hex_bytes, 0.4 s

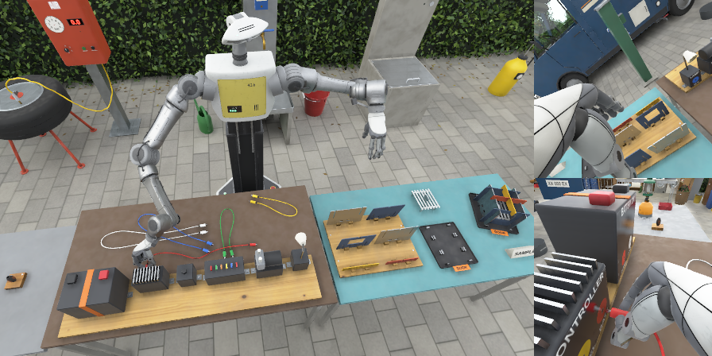R -538 1262 460, 14 85 -51, -99 10 -10, 1, tips 18 38 122, 19 61 123, 7 49 67, -11 47 60. L 439 871 853, 0 100 0, -13 0 99, 104, tips 9 10 133, 25 -112 135, 6 -113 135, -11 -113 131. Base. Camera 2114, 0 79 61, 100 -1 0

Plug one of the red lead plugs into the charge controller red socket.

8587F0829800800800FF7800800800800800800800800800800800800800800800800800800000800800800800800800800800800800800800800800800
